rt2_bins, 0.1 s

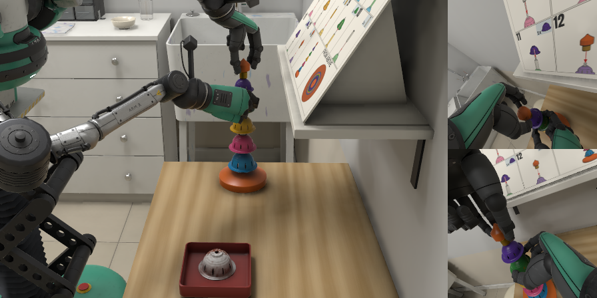R 587 2 212, 22 81 -55, 96 -26 1, 23, tips 16 20 124, 15 71 125, 7 45 62, -10 43 56, -22 42 51. L 591 8 304, 1 -1 -100, -61 -79 0, 33, tips 16 -22 125, 24 -71 125, 6 -70 125, -10 -40 66, -21 -39 59. Base. Camera 590 -1102 653, -4 89 -45, 100 4 -1

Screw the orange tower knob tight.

0 128 128 128 128 128 128 234 128 128 128 128 128 128 128 128 128 128 128 128 128 128 128 128 128 129 127 129 153 189 128 127 128 128 130 128 128 130 128 128 128 128 128 128 128 128 128 128
